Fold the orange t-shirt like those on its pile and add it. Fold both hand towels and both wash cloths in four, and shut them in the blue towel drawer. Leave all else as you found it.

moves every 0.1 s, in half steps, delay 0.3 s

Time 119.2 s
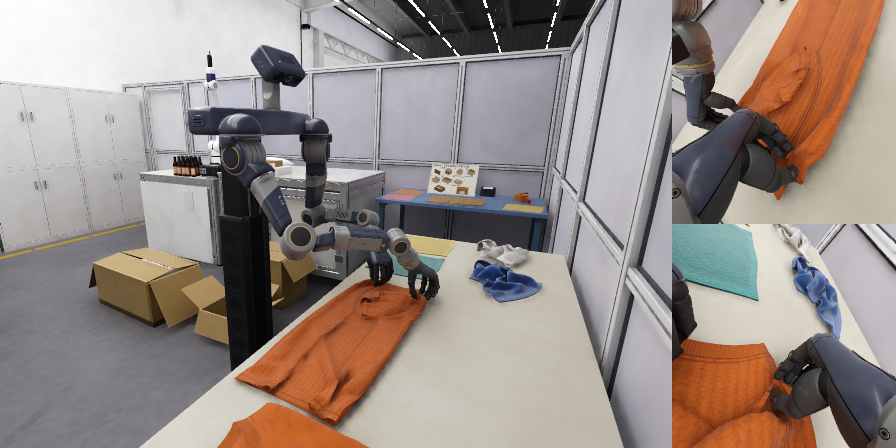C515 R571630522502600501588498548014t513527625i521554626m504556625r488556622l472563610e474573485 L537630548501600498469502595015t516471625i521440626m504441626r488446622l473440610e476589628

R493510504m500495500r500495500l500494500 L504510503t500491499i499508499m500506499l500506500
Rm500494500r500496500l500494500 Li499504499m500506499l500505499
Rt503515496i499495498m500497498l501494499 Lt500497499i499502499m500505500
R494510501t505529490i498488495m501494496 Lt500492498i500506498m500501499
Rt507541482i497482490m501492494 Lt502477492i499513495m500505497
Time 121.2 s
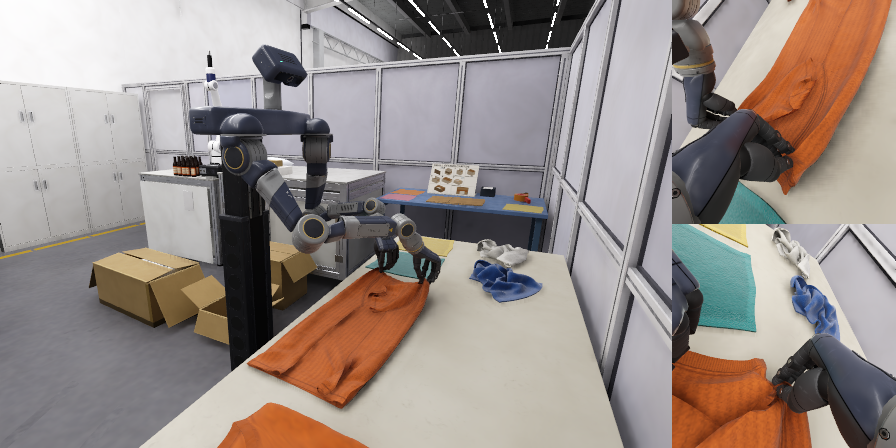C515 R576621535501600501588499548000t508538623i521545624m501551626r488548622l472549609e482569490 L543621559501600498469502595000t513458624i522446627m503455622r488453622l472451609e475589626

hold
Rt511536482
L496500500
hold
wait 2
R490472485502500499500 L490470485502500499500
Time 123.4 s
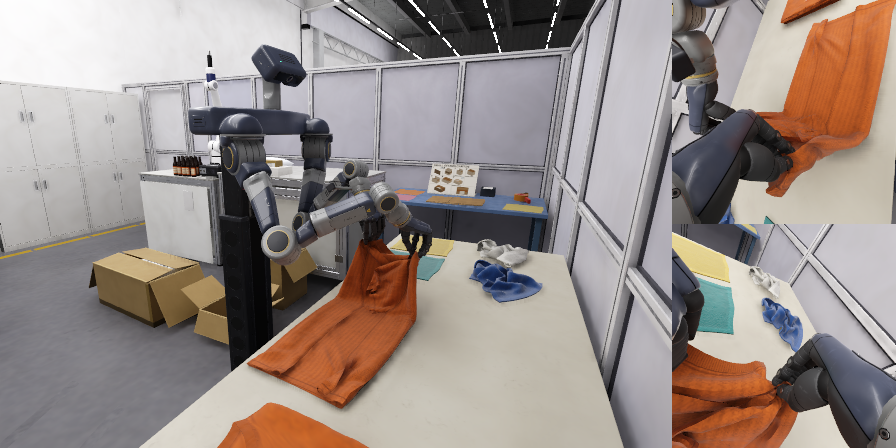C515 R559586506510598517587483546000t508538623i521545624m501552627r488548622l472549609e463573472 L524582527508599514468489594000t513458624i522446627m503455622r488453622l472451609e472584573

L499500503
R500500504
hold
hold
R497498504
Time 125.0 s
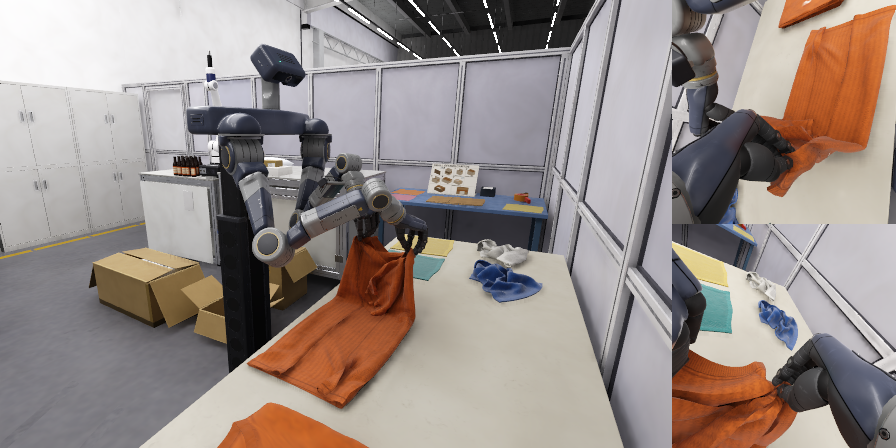C515 R554583498511598519587482546000t508538623i521545624m501552627r488548622l472549609e457573464 L519579518509598516468487594000t513458624i522446627m503455622r488453622l472451609e467582562

B497441500
B497440501
B497441501
B497443500
B497448500
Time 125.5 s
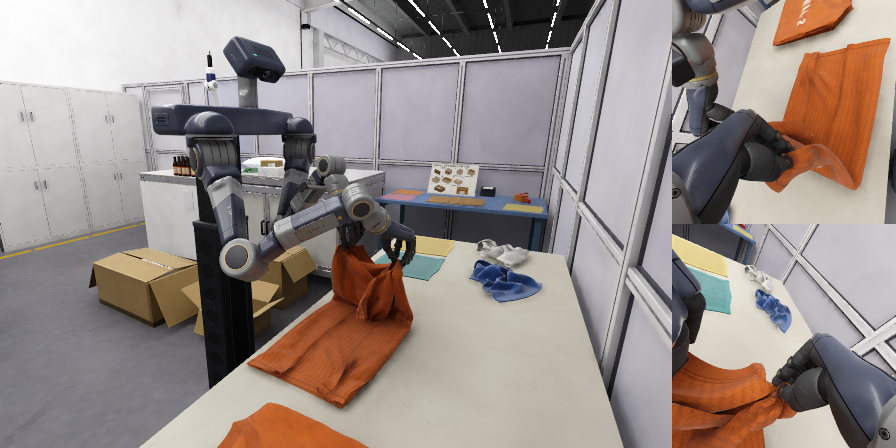C515 R539583472511597519587481546000t508538623i521545624m501552627r488548622l472549609e442573438 L504579492510598517468487594000t513458624i522446627m503455622r488453622l472451609e452582536

B497455500
B498463500
B499472501
B499483501
hold
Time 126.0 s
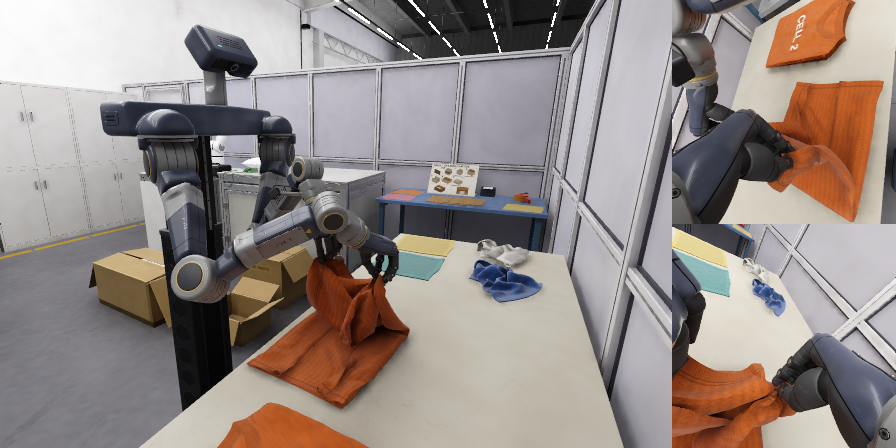C515 R525583447511597520587481546000t508538623i521545624m501552627r488548622l472549609e429573414 L490579467510598517468487594000t513458624i522446627m503455622r488453622l472451609e439582512

hold
hold
hold
hold
hold
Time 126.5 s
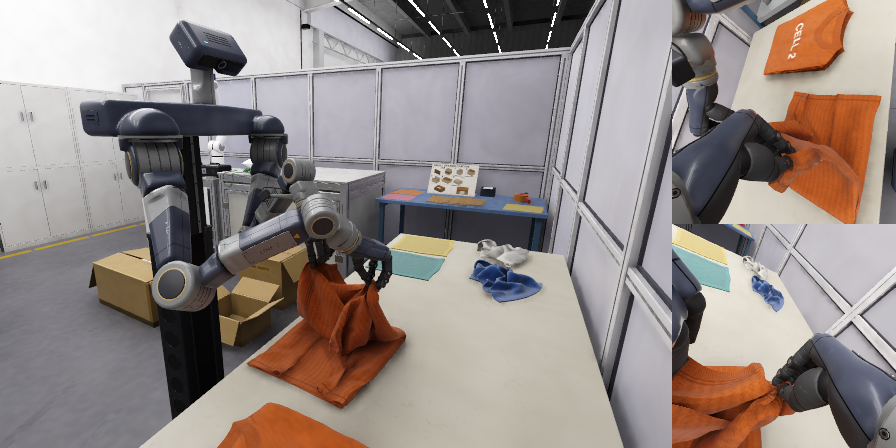C515 R523583443511598519587481546000t508538623i521545624m501552627r488548622l472549609e427573411 L488579463509598517467487594000t513458624i522446627m503455622r488453622l472451609e437582509

hold
hold
hold
hold
hold
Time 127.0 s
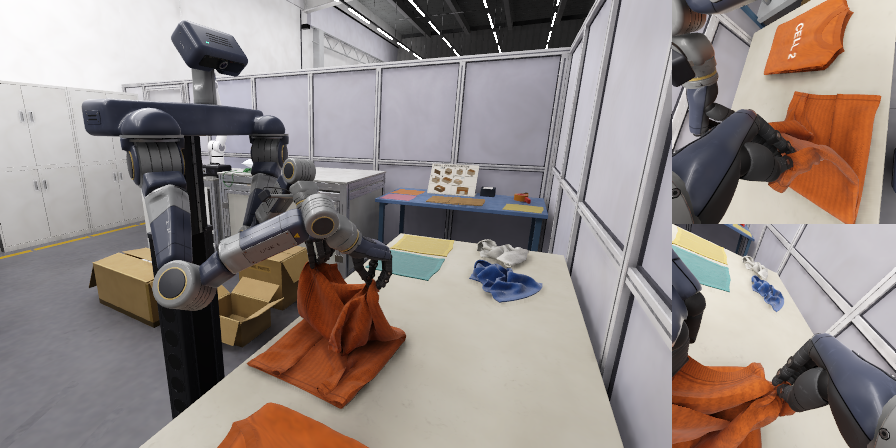C515 R522583442511597520587481546000t508538623i521545624m501552627r488548622l472549609e427573411 L487579462510598517468487594000t513458624i522446627m503455622r488453622l472451609e436582509

hold
hold
hold
hold
hold
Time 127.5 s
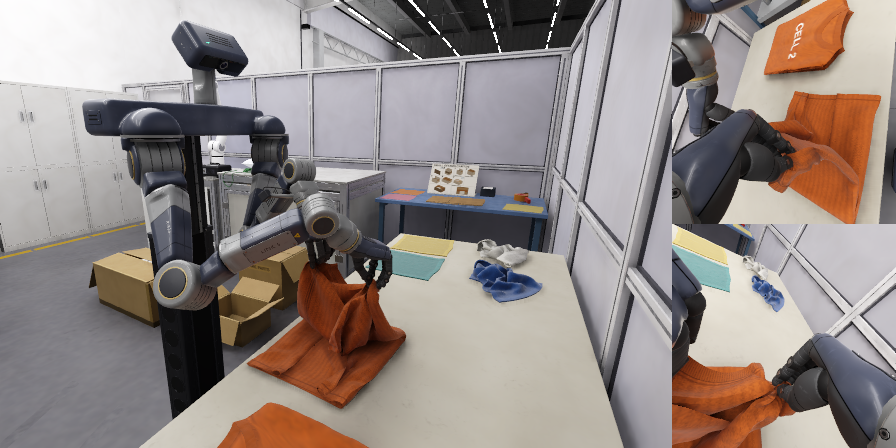C515 R522583442511597519587481546000t508538623i521545624m501552627r488548622l472549609e427573411 L487579462510598517468487594000t513458624i522446627m503455622r488453622l472451609e437582509

R488512486505500497500 L487514482505500497500
R478526469513500494500 L473528464513500494500
R473534462516500492500 L468536458516500492500
R475534463516500492500 L470536457515500490500
R478534469514500493500 L472538460513502491500
R479536470513500494500 L473540464513502491500
R480538472514500493500 L476540465514500493500
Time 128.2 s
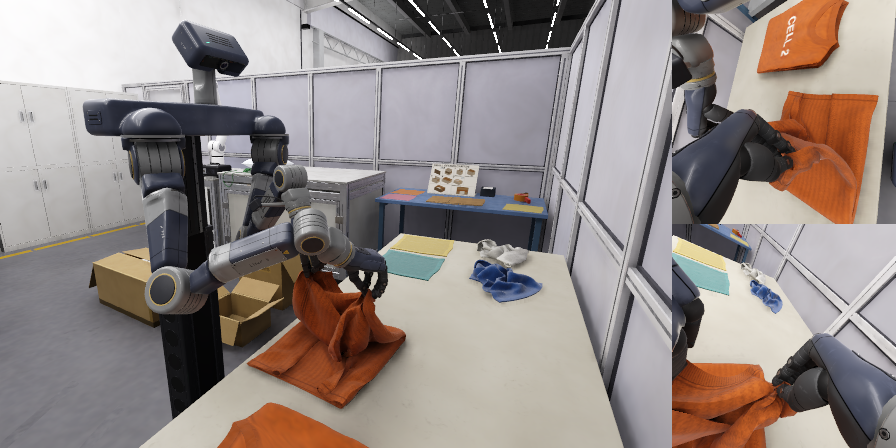C515 R518589436515595528586473544000t508538623i521545624m501552627r488548622l472549609e418579414 L483585455514596526467479592000t513458624i522446627m503455622r488453622l472451609e434582510

R480540472514500493500 L476542465514500493500
R481540474514500493500 L476544469513500491500
R481542476514500493500 L477546471513500491500
R483542475514500493500 L479546470514500493500
R484544477516500492500 L480548472514500493500e491486482
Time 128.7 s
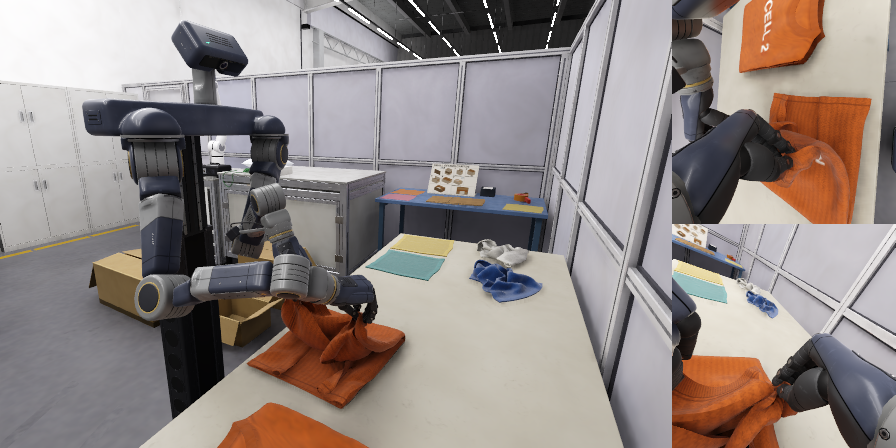C515 R513599428522588541584461539000t508539623i521545624m501552627r488548622l472549609e411584419 L476597445521589540465469589000t513458624i522446627m503455622r488453622l472451609e433581508

R485546478516500492500 L480552474513500491500e491486482
R484548481514500493500 L480552474514500493500
R486548480514500493500 L482554478514500493500
R488544484514500493500m504485492 L486552480513502491500
R492526493 L490532489
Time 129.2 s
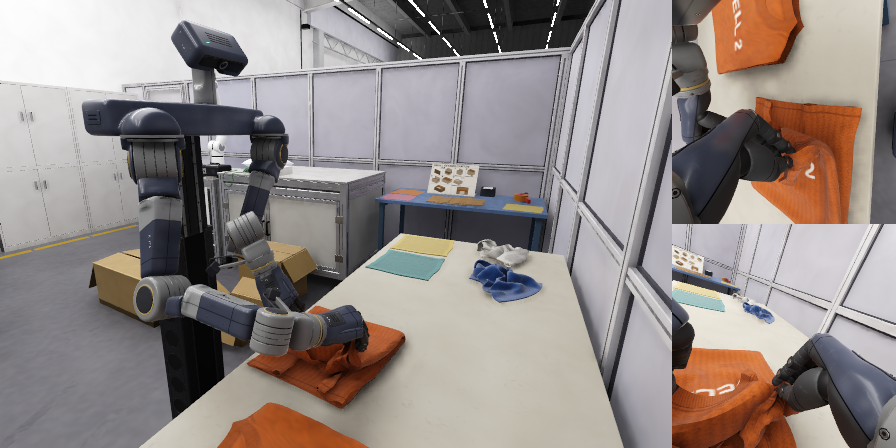C515 R509611421528579554580450532000t508539623i521545624m501552627r488548622l472549609e410585422 L471610437527581552463459583000t513458624i523446627m503455623r488453622l472451609e431577503

R497508499502500499500 L497508499502500499500
hold
hold
hold
hold
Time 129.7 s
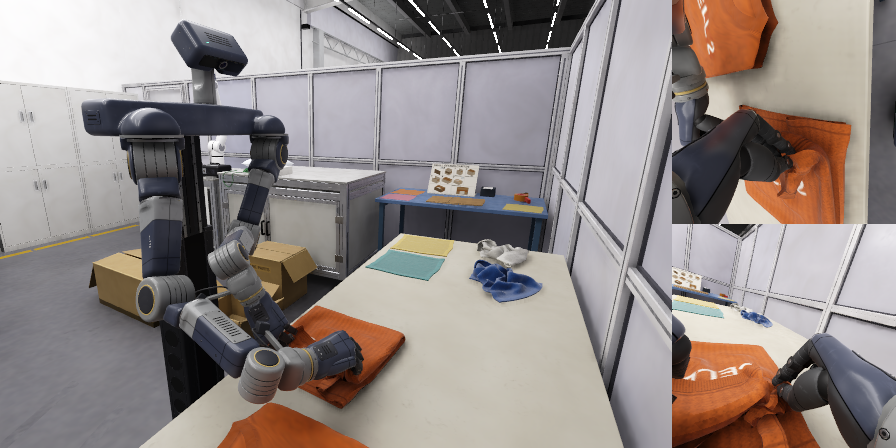C515 R507619418531573560578444528000t509539623i521545624m505553628r488548622l472549609e411584421 L469619433531575559461454580000t513458624i523446627m503455623r488453622l472451609e432575500

hold
R501500502
hold
hold
hold
hold
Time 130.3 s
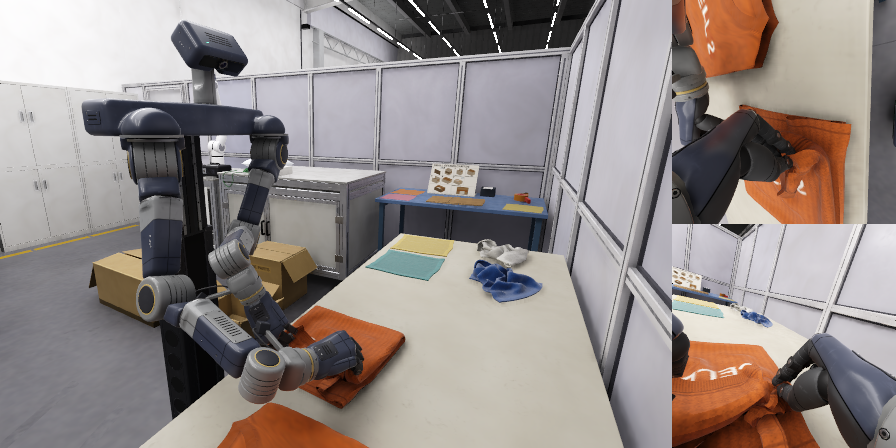C515 R507619418531574560578444528000t509539623i521545624m505553628r488548622l472549609e411584421 L469619433531575558461454580000t513458624i523446627m503455623r488453622l472451609e432575500

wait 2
R505472515493500504500 L507470514491500504500
R512446525484500508500e485504501 L516440528484500508500
R515436531479500508500e489500496 L520430537480500510500
R516438532480500510500e499496494 L522432540480500510500
R519440533480500510500e507494488 L524434540482500509500
R520442532482500509500e512490483 L524438540482500509500
R519446535482500509500 L525442541482498509500
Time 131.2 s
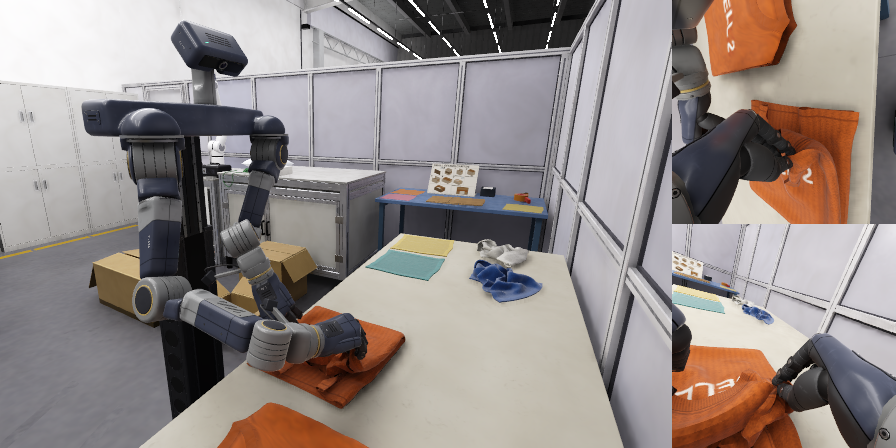C515 R510608423527582551581452534000t509539623i521545624m505553628r488548622l472549609e410584421 L472607438526583549464462585000t513458624i523446627m503455623r488453622l472451609e432579507

R521448539482500509500 L527444545483498511500
R523448542481500507500 L528446548483500511500
R524450544481500507500 L529448550482500509500
R524452544482500509500m500483491 L530450552482500509500e505500497
R525454546482500509500 L531452554484500508500
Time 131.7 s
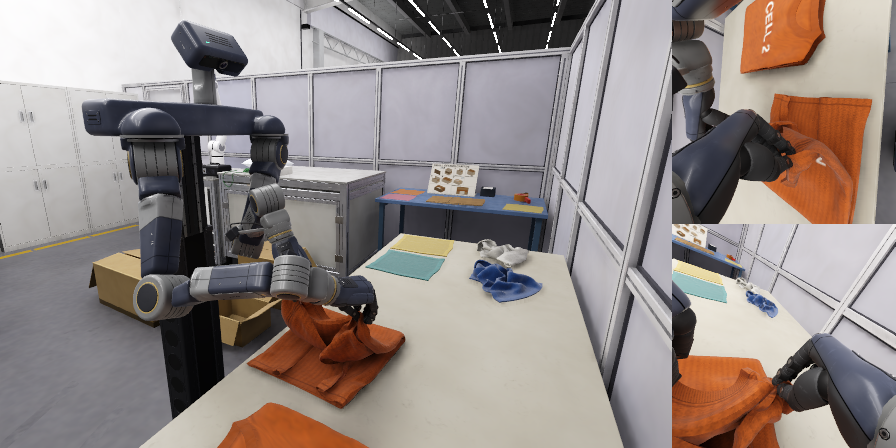C515 R516594431519591536585466541000t509539623i521545624m505553628r488548622l472549609e415581415 L479591449518593533466474591000t513457624i523446627m503455623r488453622l472451609e434582510

R526456549482500509500 L532454556484500508500
R526460548482500509500 L531460554485500510500
R517476530 L518476536490500507500
R505492511 L504490513
hold
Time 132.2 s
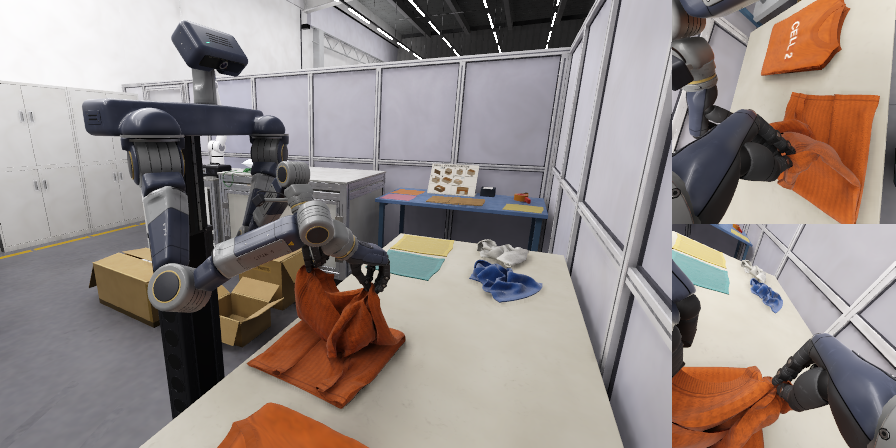C515 R522582442511597519587481546000t509539623i521545624m505553628r488548622l472549609e429571410 L487578462511598517468488594000t513457624i523446627m503455623r488453622l472451609e437582508

L497500499
hold
R499498503498500501500
L500498504
L500498504
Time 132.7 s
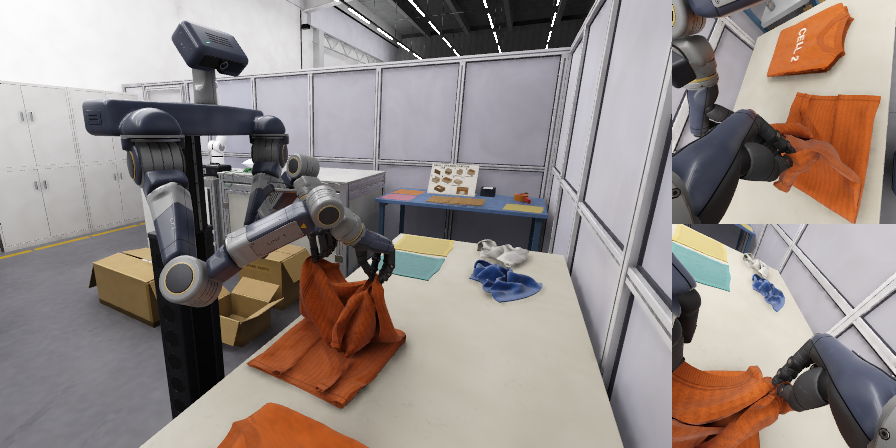C515 R524580445510598517587483546000t509539623i521545624m505553628r488548622l472549609e430571410 L488576465508599514469489594000t513457624i523446627m503455623r488453622l472451609e438581508

hold
L499500503
hold
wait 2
B500504500
B501514500
